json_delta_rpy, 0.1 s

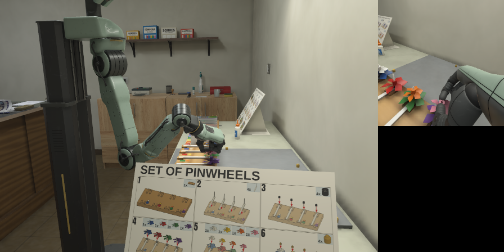R 506 -47 104, -1 46 -89, 98 17 7, 1, tips 22 41 128, 25 68 131, 8 54 76, -13 51 67. Base. Camera 476 -1281 498, -5 97 -22, 100 5 -2

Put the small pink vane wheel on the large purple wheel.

{"arm": {"position": {"x": -0.8, "y": -0.5, "z": -2.2}, "grip": 0.00}}
